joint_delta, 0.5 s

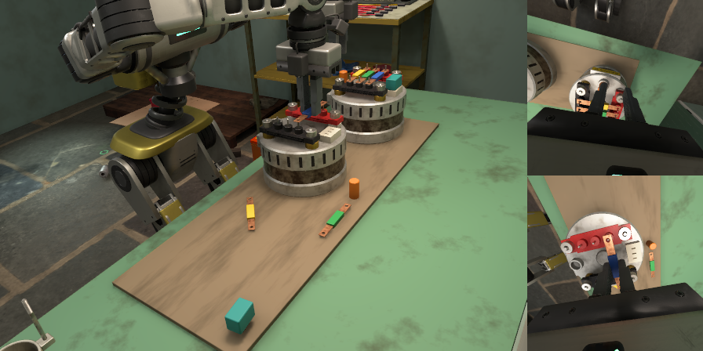R joints 111 17 -102 85 -69 87 -25, 457 -35 1009, -1 0 -100, 100 1 -1, 14. L joints 114 62 -95 119 -72 99 59, 360 246 1032, 0 0 -100, -2 100 0, 29. Torso joints 372. Base. Camera 890 -689 1338, -56 64 -52, 79 61 -10

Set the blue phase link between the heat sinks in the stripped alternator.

R500499478507502477499486 L502499501499502502500500 T498
